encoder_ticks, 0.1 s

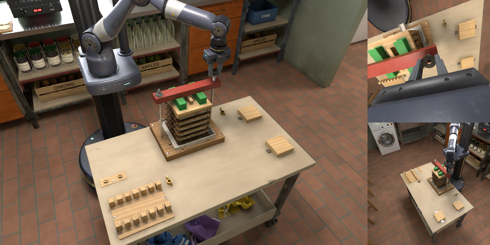R joints -47 51 50 2 80 47, 455 432 352, -4 0 -100, 0 100 0, 33. Torso joints 583. Base. Camera 1335 -140 1055, -64 31 -70, 42 91 1
1515,2631,2614,2068,2963,2581,33,583,0,0,2048

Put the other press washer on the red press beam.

1512,2633,2622,2067,2951,2583,0,583,0,0,2048
